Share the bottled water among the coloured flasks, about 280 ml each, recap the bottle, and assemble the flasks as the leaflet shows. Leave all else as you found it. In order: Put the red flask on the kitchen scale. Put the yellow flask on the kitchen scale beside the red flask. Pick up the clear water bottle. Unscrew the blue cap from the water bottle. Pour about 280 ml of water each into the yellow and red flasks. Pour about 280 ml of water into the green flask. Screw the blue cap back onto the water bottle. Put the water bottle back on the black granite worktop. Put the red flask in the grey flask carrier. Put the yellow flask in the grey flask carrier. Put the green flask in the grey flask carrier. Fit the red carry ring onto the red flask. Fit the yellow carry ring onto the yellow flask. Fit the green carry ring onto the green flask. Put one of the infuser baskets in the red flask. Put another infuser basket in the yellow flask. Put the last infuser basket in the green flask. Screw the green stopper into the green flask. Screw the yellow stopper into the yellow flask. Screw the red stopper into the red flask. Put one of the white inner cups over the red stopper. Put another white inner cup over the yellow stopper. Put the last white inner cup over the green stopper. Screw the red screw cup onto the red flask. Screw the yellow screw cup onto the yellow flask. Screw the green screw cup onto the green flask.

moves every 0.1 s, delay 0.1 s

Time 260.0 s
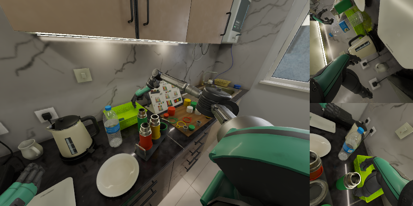C529 R481588397500600500400500493069t515505624i524589626m506589625r490540566l479540559e555546337 L385607292412520543456499410096t515512623i522395624m504394625r487393621l472395602e395573171 E461527

hold
hold
hold
hold
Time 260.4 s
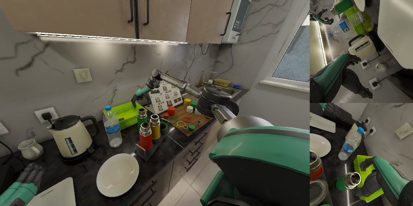C529 R481588397500600500400500493069t515505624i524589626m506589625r490540566l479540559e555546337 L385607292412520543456499410096t515512623i522395624m504394625r487393621l472395602e395573171 E461527

hold
hold
hold
R500505500t500506500i500496499m500495500
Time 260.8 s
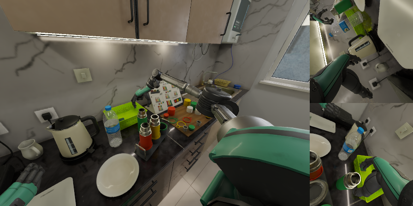C529 R481588397500600500400500493069t515505624i524589626m506589625r490540566l479540559e555546337 L385607292412520543456499410096t515512623i522395624m504394625r487393621l472395602e395573171 E461527

R500511500
R500516500i500496500m500495500
R500518500t500505500i500497500
R500517500t501515499i499492500m500493499r500500498l500500498
